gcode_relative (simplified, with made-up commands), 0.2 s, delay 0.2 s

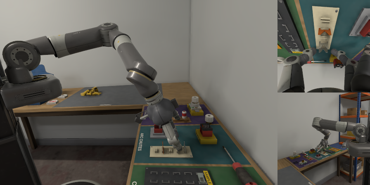R 454 -482 62, 32 -25 -91, 67 74 3, 48, tips 0 -37 176, 30 125 157, 0 35 178, -30 123 159. Base. Camera 71 -812 414, 54 78 -30, 80 -59 -8

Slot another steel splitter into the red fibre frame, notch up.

G91 G1 X0.7 Y-0.3 Z-2.8 A0.0 B0.0 C0.0 S48.4
M100 (ring) 0.0 1.1 -1.2
